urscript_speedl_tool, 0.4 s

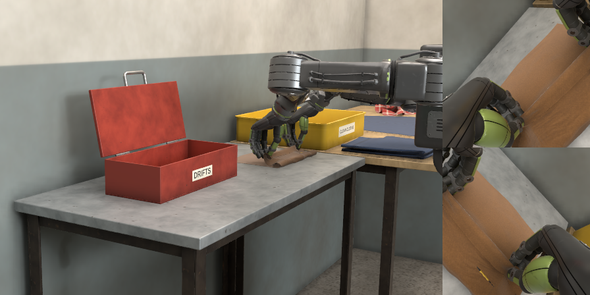R 240 353 2016, 2 100 -1, -95 2 30, 0, tips 14 43 124, 21 55 126, 4 56 125, -13 55 122, -29 58 110. L 144 354 1874, -1 100 0, 68 1 -73, 0, tips 16 -48 120, 21 -60 125, 4 -56 124, -13 -59 123, -29 -60 110. Base. Camera 383, 0 18 98, 100 -1 0

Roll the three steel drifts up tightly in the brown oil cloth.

speedl(in_tool([0.000, 0.002, -0.012, 0.00, 0.00, 0.00]), a=5) # right
rq_move(165) # right
set_thumb([-0.001, -0.035, 0.004]) # right
set_index([-0.001, 0.024, 0.000]) # right
set_middle([0.000, 0.020, 0.000]) # right
set_ring([0.002, 0.018, 0.000]) # right
set_little([0.003, 0.017, -0.003]) # right
speedl(in_tool([-0.001, -0.003, -0.012, 0.00, 0.00, 0.00]), a=5) # left
rq_move(164) # left
set_thumb([-0.001, 0.032, 0.005]) # left
set_index([0.000, -0.021, 0.003]) # left
set_middle([-0.001, -0.015, 0.000]) # left
set_ring([0.002, -0.010, -0.002]) # left
set_little([0.003, -0.013, -0.002]) # left
set_base([0.000, 0.000, 0.000])
